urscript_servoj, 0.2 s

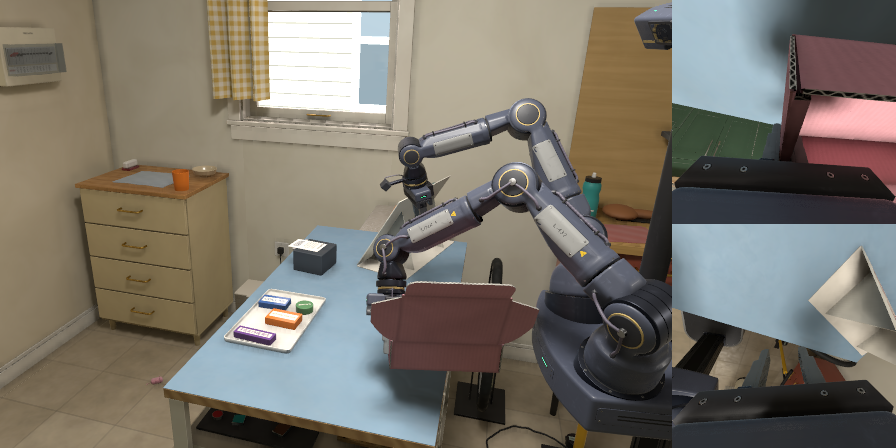R joints 17 27 13 81 -38 84 -16, 462 -376 251, -20 -19 -96, 37 -92 11, 40. L joints -49 73 -46 74 -2 68 -61, 520 96 108, -6 53 -85, -99 -11 0, 9. Torso joints 564. Base. Camera 496 1126 776, 14 -93 -34, -99 -15 1
servoj([0.2922, 0.4728, 0.2188, 1.4193, -0.6559, 1.4745, -0.2802]) # right
rq_move(162) # right
servoj([-0.8504, 1.2734, -0.8075, 1.2832, -0.0344, 1.1871, -1.0676]) # left
rq_move(234) # left
set_torso([0.564])
set_base([0.000, 0.000, 0.0000])

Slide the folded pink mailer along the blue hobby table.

servoj([0.4267, 0.3622, 0.2137, 1.4770, -0.7006, 1.2968, -0.5594]) # right
servoj([-0.9791, 1.1497, -0.7693, 1.5020, -0.2032, 0.9346, -1.2989]) # left
rq_move(255) # left
set_base([0.000, 0.000, 0.0001])
